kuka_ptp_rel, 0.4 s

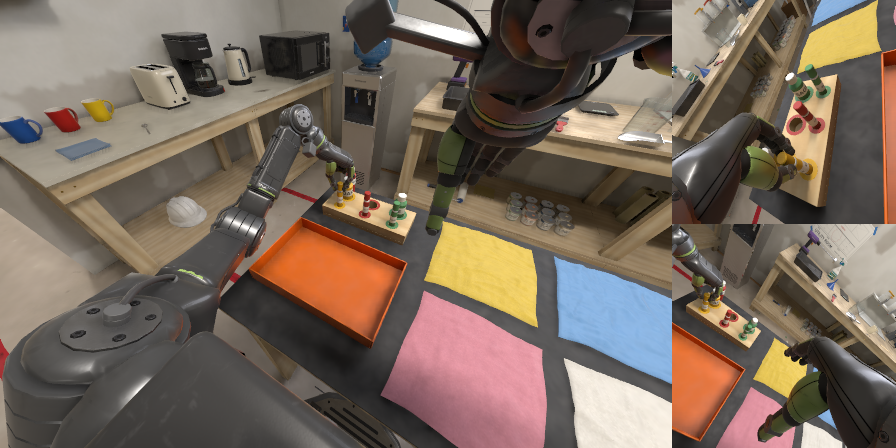R joints 127 13 -79 107 -87 101 -85, 360 34 343, 0 0 -100, 100 0 0, 96, tips 15 -12 123, 21 106 124, 4 106 125, -13 107 122, -28 104 102. L joints 56 31 -10 70 61 -96 -42, 591 309 119, 1 -1 -100, -65 76 -2, 10, tips 15 -33 125, 24 -58 125, 6 -58 127, -10 -43 56, -22 -42 50. Torso joints 368. Base. Head 30 45. Camera 94 42 520, 62 35 -71, 49 -87 0

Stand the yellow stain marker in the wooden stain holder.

L: PTP_REL {A1 -0.14, A2 -0.01, A3 0.01, A4 -0.06, A5 -0.02, A6 0.15, A7 -0.12}
L: GRIP(0.0)
L: SET_thumb({thumb_x 0.8, thumb_y 5.8, thumb_z 1.2})
L: SET_index({index_x 0.0, index_y -2.6, index_z 0.5})
L: SET_middle({middle_x 0.9, middle_y -3.9, middle_z 1.5})
